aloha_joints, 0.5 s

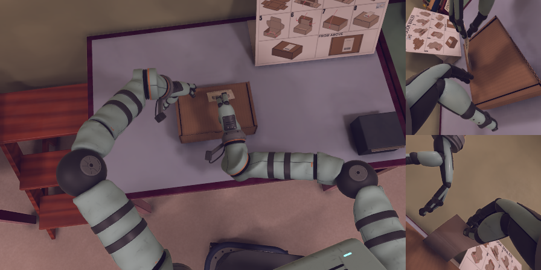R joints 94 7 -89 76 13 -91 132, 604 185 167, 80 19 -58, 55 17 82, 0, tips 14 35 104, 19 44 105, 4 44 105. L joints 119 71 -128 83 -49 43 117, 604 313 137, -1 16 -99, -58 80 14, 81, tips 13 9 104, 17 -88 105, 4 -88 105. Torso joints 177. Base. Camera 200 168 1084, 30 6 -95, 10 -99 -3
[2.073, 1.242, -2.227, 1.441, -0.850, 0.751, 2.046, 1.00, 0.013, 0.009, 0.104, 0.017, -0.088, 0.105, 0.004, -0.088, 0.105, 1.636, 0.127, -1.545, 1.331, 0.220, -1.587, 2.304, 0.00, 0.014, 0.035, 0.104, 0.019, 0.044, 0.105, 0.004, 0.044, 0.105, 0.177, 0.000, 0.000, 0.000]

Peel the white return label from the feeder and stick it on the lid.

[2.066, 1.223, -2.224, 1.435, -0.846, 0.740, 2.058, 1.00, 0.013, 0.009, 0.104, 0.018, -0.088, 0.104, 0.004, -0.088, 0.105, 1.561, 0.110, -1.588, 1.362, 0.183, -1.662, 2.366, 0.00, 0.015, 0.047, 0.099, 0.017, 0.036, 0.101, 0.003, 0.039, 0.102, 0.177, 0.000, 0.000, 0.000]
